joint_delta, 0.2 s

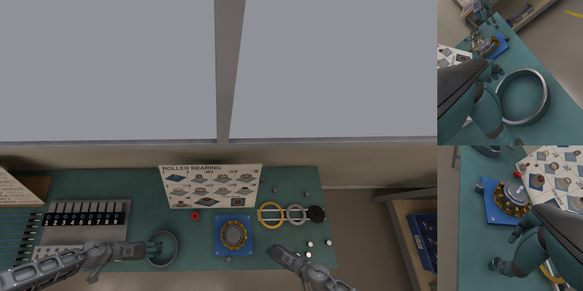R joints -37 47 -38 91 -58 5 62, 77 -244 62, -1 1 -100, 55 84 0, 23, tips 16 21 124, 15 73 125, 7 43 74, -10 41 66. L joints -5 68 -73 93 -44 17 45, 98 321 98, 0 0 -100, -2 100 0, 96, tips 15 30 113, 21 -123 113, 4 -123 114, -13 -124 111. Torso joints 753. Base. Head 0 69. Camera 216 0 1031, 36 0 -93, 0 -100 0

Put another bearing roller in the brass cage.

R518471513439519558432501t500500500i500500500m500500500r500500499 L500500500501500500500500t500500500i500500500m500500500 B500500500
